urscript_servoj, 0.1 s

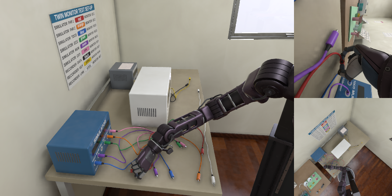R joints -29 34 32 98 -127 29 105, 352 -520 16, 38 -65 -65, 86 50 1, 1, tips 13 28 90, 21 46 92, 6 38 53, -9 37 47, -18 36 43. Torso joints 713. Base. Camera 735 -110 666, -67 -56 -49, -62 78 -4
servoj([-0.5148, 0.5978, 0.5615, 1.7109, -2.2080, 0.5002, 1.8315])
rq_move(251)
set_thumb([0.013, 0.028, 0.090])
set_index([0.021, 0.046, 0.092])
set_middle([0.006, 0.038, 0.053])
set_ring([-0.009, 0.037, 0.047])
set_little([-0.018, 0.036, 0.043])
set_torso([0.713])
set_base([0.000, 0.000, 0.0000])

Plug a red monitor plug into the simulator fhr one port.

servoj([-0.5061, 0.6036, 0.5260, 1.6622, -2.1816, 0.4538, 1.8000])
rq_move(255)
set_thumb([0.016, 0.037, 0.086])
set_index([0.017, 0.037, 0.086])
set_ring([-0.009, 0.037, 0.046])
set_base([0.000, 0.000, 0.0004])
